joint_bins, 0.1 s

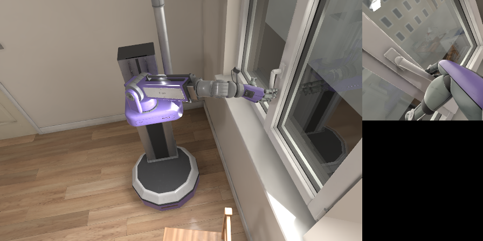R joints -50 107 19 52 -51 37, 326 590 1288, -60 76 -23, 80 59 -15, 93, tips 15 -10 122, 21 100 120, 4 105 123, -13 109 118, -28 102 98. Torso joints 690. Camera 1080 146 1944, -69 4 -72, 15 98 -9

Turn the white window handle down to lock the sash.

128 128 128 128 126 135 255 128 128 128 128 129 128 128 128 128 128 127 128 128 128 128 128
